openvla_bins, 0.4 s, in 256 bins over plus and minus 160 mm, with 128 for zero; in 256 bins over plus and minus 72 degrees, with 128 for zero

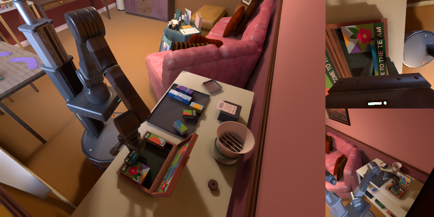R -133 201 736, 0 65 76, -87 -37 32, 37. Base. Camera 768, 0 -65 -76

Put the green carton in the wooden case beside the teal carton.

129 136 136 128 128 128 84 128 128 128
